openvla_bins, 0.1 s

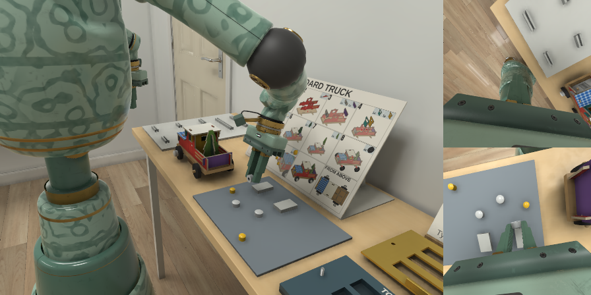R 82 73 838, -27 94 22, -51 -33 79, 19. L -311 -149 1134, -2 92 40, 94 16 -31, 0. Base. Camera 450, 0 -92 -39

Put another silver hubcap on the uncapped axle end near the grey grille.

125 119 149 128 129 129 0 128 128 128 128 128 128 1 128 128 128
